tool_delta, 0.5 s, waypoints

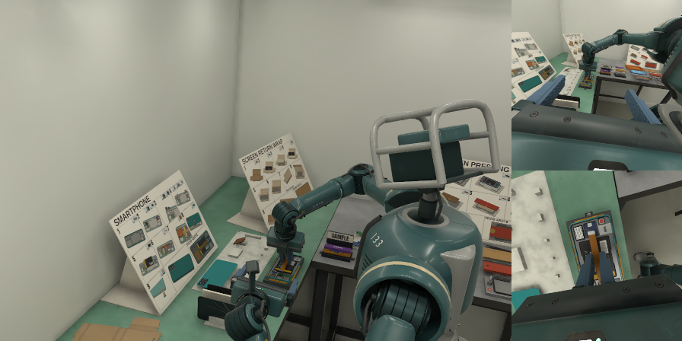R 151 891 1517, 12 94 33, 94 0 -33, 11. L 72 682 1076, 27 10 96, 96 10 -28, 110. Base. Camera 936, 2 36 93, 100 -6 0

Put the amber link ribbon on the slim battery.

R498500505500500500498 L500500500 B500500500
